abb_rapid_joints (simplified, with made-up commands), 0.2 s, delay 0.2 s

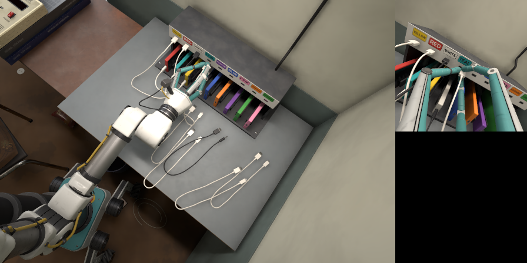R joints -4 -6 14 105 3 -14 82, 638 -390 148, 97 -23 -7, -23 -97 0, 2, tips 0 -6 196, 7 3 196, -8 4 197. Torso joints 465. Base. Camera 180 -464 841, 32 3 -95, 33 -94 8
MoveAbsJ [-3.7,-6.1,13.8,105.4,3.4,-14.3,81.5], v10, fine, tool0;
g_MoveTo 2.3;
Set_thumb [0.0,-6.3,195.8];
Set_index [6.8,2.8,196.4];
Set_middle [-7.8,4.4,197.3];
Set_torso [464.5];
Set_base [0.0,0.0,0.0];

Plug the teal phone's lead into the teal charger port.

MoveAbsJ [-3.4,-6.0,13.9,105.1,3.5,-14.4,81.5], v10, fine, tool0;
g_MoveTo 21.8;
Set_thumb [0.0,4.1,192.4];
Set_index [-22.2,-3.3,183.3];
Set_middle [23.2,-9.9,181.2];
Set_base [0.0,0.1,0.0];
